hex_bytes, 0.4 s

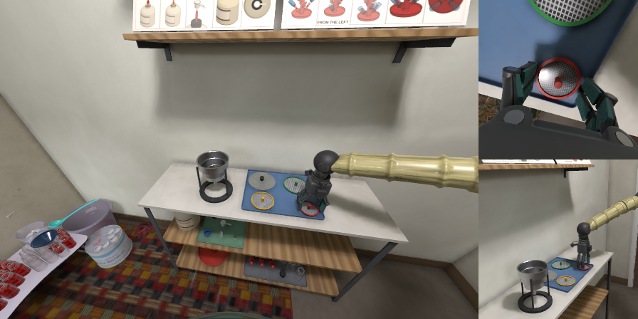R 314 563 472, -1 100 0, 99 1 -10, 82. Camera 596, 0 56 83, 100 0 0

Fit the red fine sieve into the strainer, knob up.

8038068348007F87FFFB6
